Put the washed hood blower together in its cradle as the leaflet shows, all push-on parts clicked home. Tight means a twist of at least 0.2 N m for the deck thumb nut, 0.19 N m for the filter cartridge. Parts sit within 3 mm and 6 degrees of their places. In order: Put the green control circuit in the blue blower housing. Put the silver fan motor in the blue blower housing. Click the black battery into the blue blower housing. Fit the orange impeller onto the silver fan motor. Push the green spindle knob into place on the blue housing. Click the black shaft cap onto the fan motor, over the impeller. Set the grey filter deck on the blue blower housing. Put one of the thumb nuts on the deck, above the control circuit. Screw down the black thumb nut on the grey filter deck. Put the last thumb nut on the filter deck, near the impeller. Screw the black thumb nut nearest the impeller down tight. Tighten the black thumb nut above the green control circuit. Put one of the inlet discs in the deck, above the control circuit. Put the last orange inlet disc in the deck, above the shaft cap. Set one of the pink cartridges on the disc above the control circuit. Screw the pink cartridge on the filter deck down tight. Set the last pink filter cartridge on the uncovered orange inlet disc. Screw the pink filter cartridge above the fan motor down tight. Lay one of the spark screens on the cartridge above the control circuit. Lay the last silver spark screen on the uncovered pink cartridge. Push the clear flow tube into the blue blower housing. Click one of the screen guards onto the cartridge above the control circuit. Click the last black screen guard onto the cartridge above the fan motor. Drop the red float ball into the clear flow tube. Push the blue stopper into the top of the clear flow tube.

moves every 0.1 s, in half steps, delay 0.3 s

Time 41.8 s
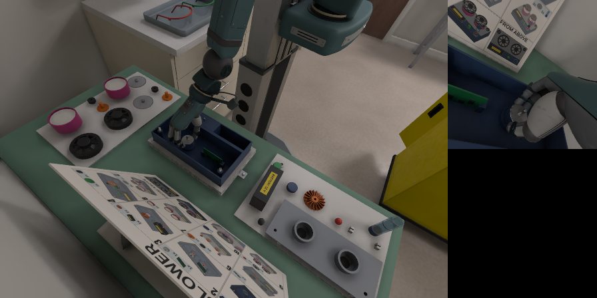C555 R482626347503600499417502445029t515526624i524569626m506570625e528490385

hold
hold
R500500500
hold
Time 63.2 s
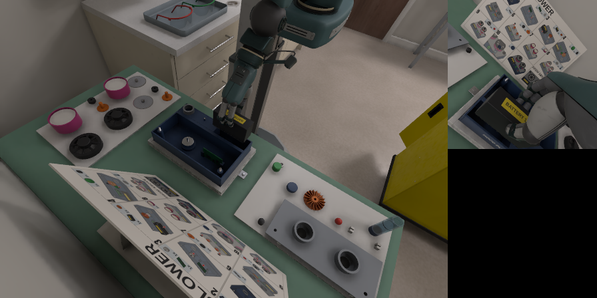C555 R515601348498600502442501419032t515522624i523569625m506569625e548466398

R502500500
hold
hold
R500498500t502528492i498484496
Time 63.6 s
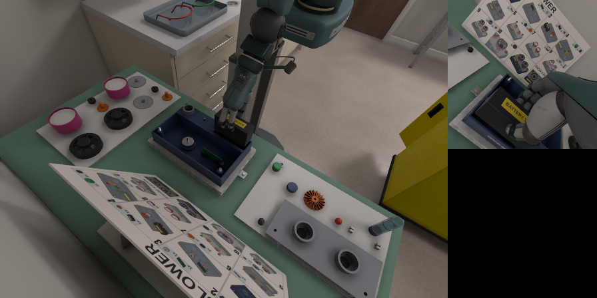C555 R515604348499600501441501419032t515522624i523569625m506569625e547468396

R498502500
R498506500
R500508500t503529491m500486495
R500508500
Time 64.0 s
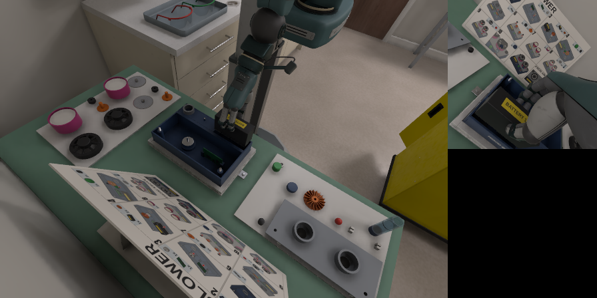C555 R515604348499600501441501419032t515522624i523569626m506569625e547468395

R500508500
R500510500
R500510500
R500508500
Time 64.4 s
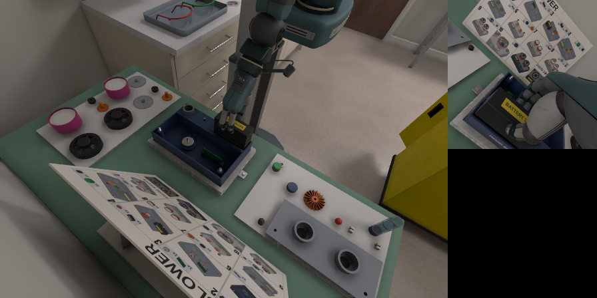C555 R515606348499600501441501419032t515522624i523569626m506569625e545469394

R500508502
R500508502
R500508500
R500508500
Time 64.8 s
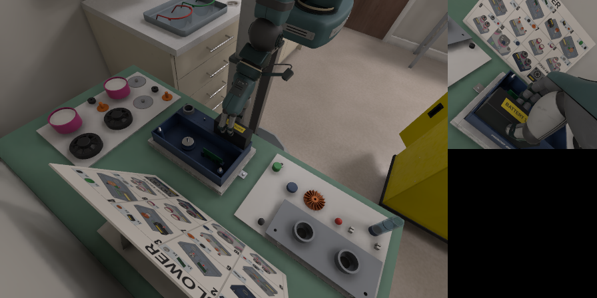C555 R515609348499600501441501419032t515522624i523569626m506569625e544471392

R502510500
R502510500
R500508500
R500510502
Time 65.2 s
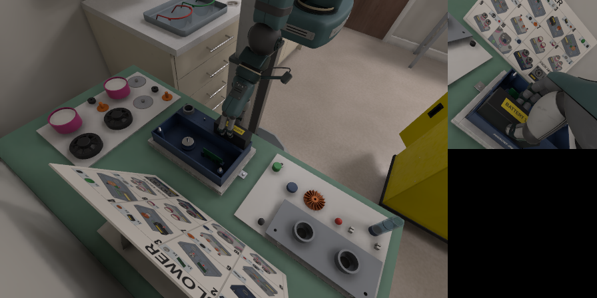C555 R515611348499600501441501419032t515522624i523569626m506569625e543473391

R500514502
R502514500
R502512500
R500514502
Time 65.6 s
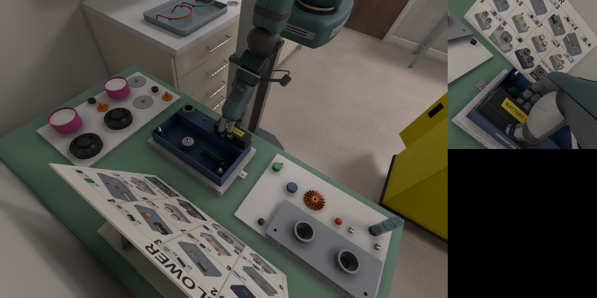C555 R515613348499600501441500419032t515522624i523569626m506569625e542474389

R500518502
R500520500
R502518500
R502518502
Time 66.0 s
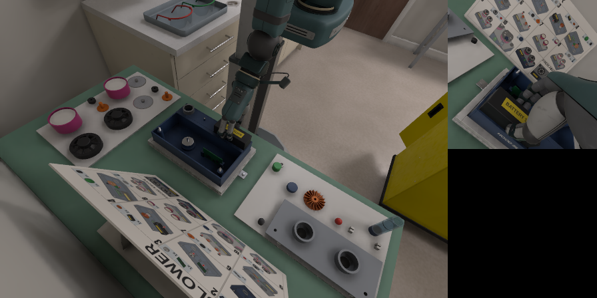C555 R515615348499600501441500419032t515522624i523569626m506569625e541476387

R500518502i499484495m500487496
R500518500
hold
Rm499487496
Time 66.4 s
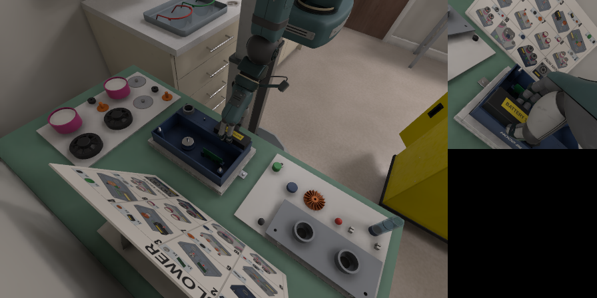C555 R515618348499600501441500419032t515522624i523569626m506569625e540478386

R502506500
R502502500
R502498500
hold
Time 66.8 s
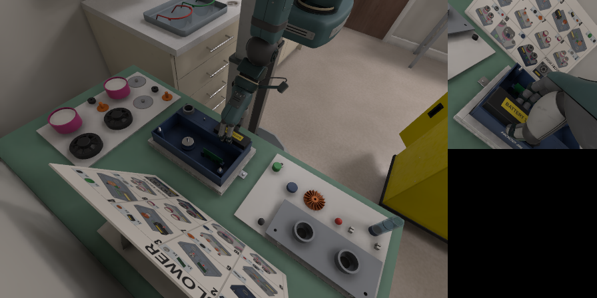C555 R515618348499600501441500419032t515522624i524569625m507569625e539479386

R502498500
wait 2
R502500500t501515497i499492498m500493498
Rt499500500i500499500m500499500
Rt500498500i500502500m500502500
Rt500496500i500504500m500504500
Rt500493500i500508500m500509500
Ri500509500m500509500
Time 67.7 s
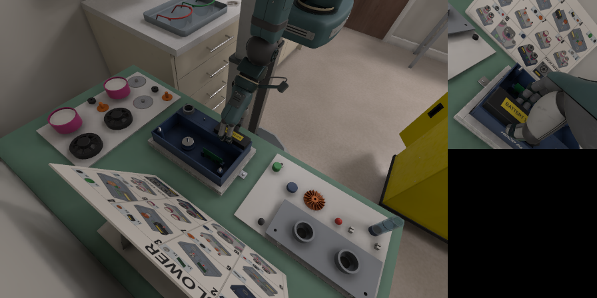C555 R515618348499600501441501419033t515521625i524570626m507570626e540478386

Rt500497500i500505500m500505500
hold
Rt500501500i500499500m500499500
Rt500501500
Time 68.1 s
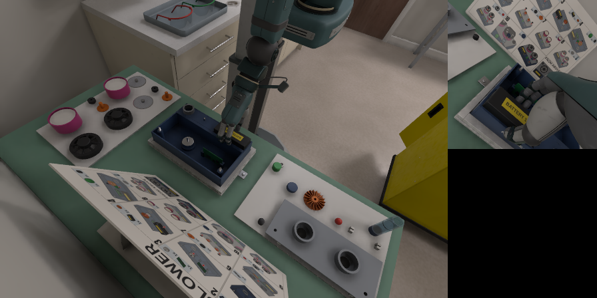C555 R515618348499600501441501419049t515514625i524578626m507579626e540478386

Rt500501500
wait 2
R500484500t500490500i500510500m500510500
R506466496502498500500
R527464483502490500500
R549472464502480502500m500503499
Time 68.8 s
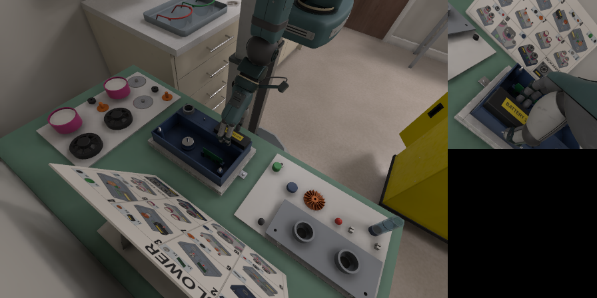C555 R515616347499600501441501419050t515514625i524580626m507580626e540477387

R570484449500472504500
R582494439500470504500
R590500435502468502500
R593500433502468502500
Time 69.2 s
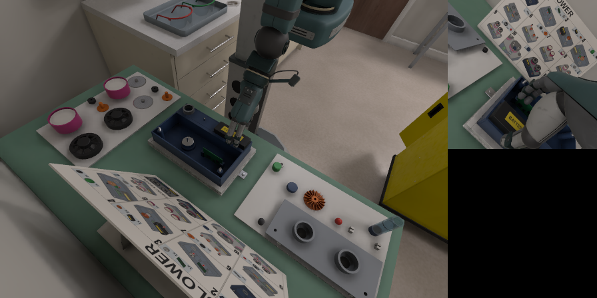C555 R522610342498600502450501413067t515506625i524588626m507588625e546473388

R593500433500468504500
R593500433500468504500
R593500433500470502500
R595500433500472502500
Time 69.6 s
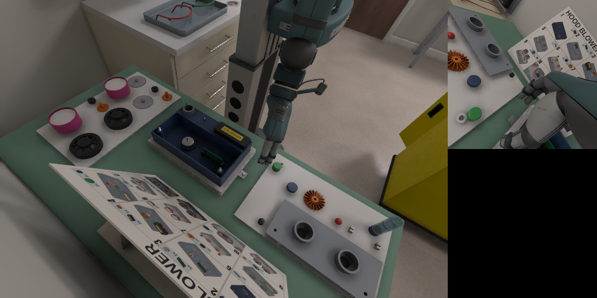C555 R542610327494600502475501403068t515505625i524588626m507588625e558474381

R594500435498472502500
R590504439498474504500
R576520449498478502500
R558534460498484502500
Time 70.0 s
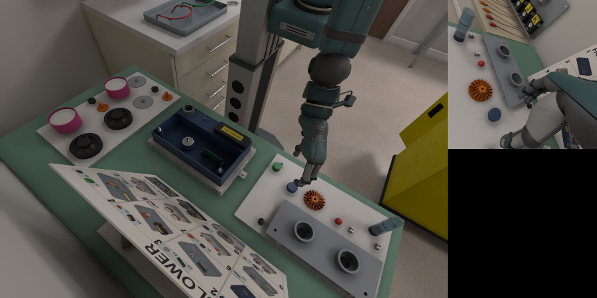C555 R561610313491600501497500400068t515505625i524588626m507588625e568476376

R533538477
R514532493500498500500
R508520500
hold
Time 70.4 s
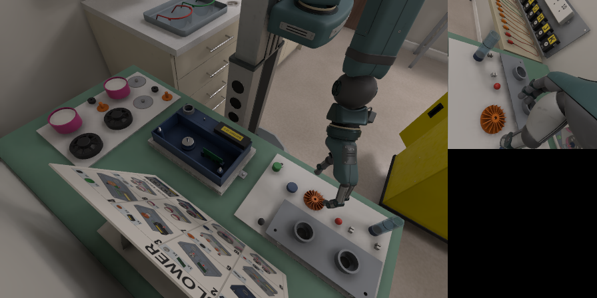C555 R572615305489599499509500400068t515505625i524588626m507588625e573481371

hold
hold
R498512498
R498528498
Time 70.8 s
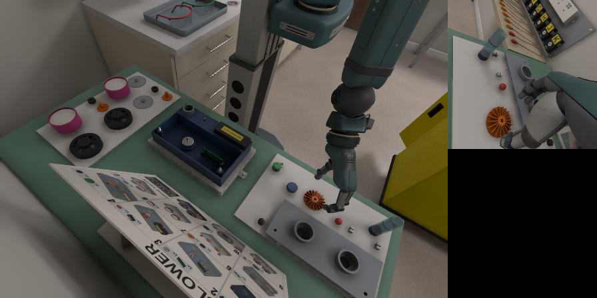C555 R574619304490599499509500400068t515505625i524588626m507588625e574485368

R498538498
R500538500498500500500
R500534502
R500530500
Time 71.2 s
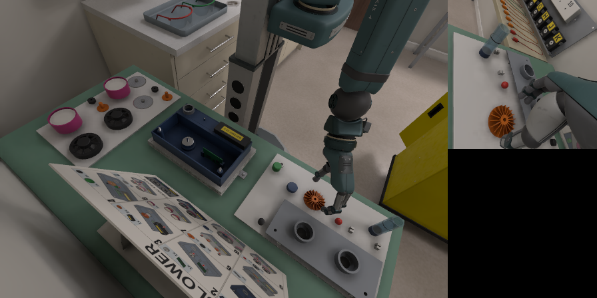C555 R573623304490599499509500400068t515505625i524588626m507588625e574487366

R500522500
R500516500
hold
hold
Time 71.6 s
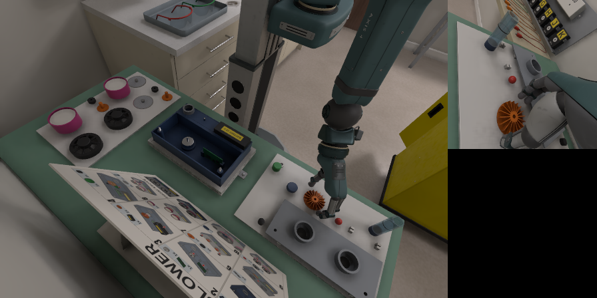C555 R573630304490599499509499400068t515505625i524588626m507588625e574493362

hold
Rt500505500i500496500m500495500
hold
Rm500495500
Rt500504500i500496500m500495500
Rt500504500i500496500m500495500
